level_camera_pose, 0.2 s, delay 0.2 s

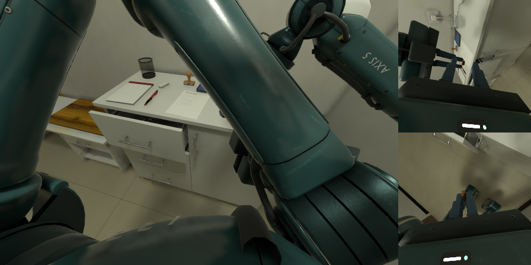R 68 208 285, -47 88 4, 82 42 39, 10. L 91 202 225, -2 43 90, -24 87 -42, 36. Camera 601, 0 70 72, 100 0 0
R517552321453588504582542539010 L523550306498543590476587458036

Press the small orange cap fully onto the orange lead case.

R517557336454589507573533560000 L518540306499546589477587455036
